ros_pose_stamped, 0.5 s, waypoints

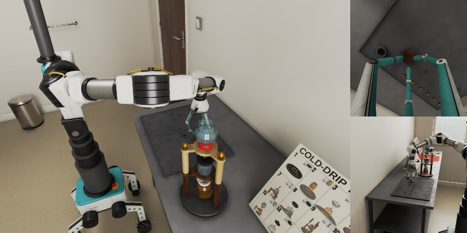R 587 -247 826, 0 0 -100, -27 96 0, 33, tips 0 -23 199, 20 11 200, -19 11 200. Base. Camera 230 -982 1497, 25 78 -57, 94 -34 -5
pose: {position: {x: 0.5867, y: -0.2467, z: 0.8262}, orientation: {x: 0.134, y: -0.991, z: 0.001, w: 0.001}}
gripper: {position: 0.0328}
thumb: {thumb_x: 0.0000, thumb_y: -0.0231, thumb_z: 0.1991}
index: {index_x: 0.0197, index_y: 0.0113, index_z: 0.1996}
middle: {middle_x: -0.0195, middle_y: 0.0114, middle_z: 0.1996}
base: {forward: 0.0000, left: 0.0000, turn_left: 0.000}

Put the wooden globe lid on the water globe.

pose: {position: {x: 0.5865, y: -0.2474, z: 0.7960}, orientation: {x: 0.134, y: -0.991, z: 0.000, w: 0.001}}
gripper: {position: 0.0331}
thumb: {thumb_x: 0.0000, thumb_y: -0.0225, thumb_z: 0.1988}
index: {index_x: 0.0201, index_y: 0.0112, index_z: 0.1997}
middle: {middle_x: -0.0198, middle_y: 0.0110, middle_z: 0.1996}
base: {forward: 0.0001, left: 0.0001, turn_left: 0.000}
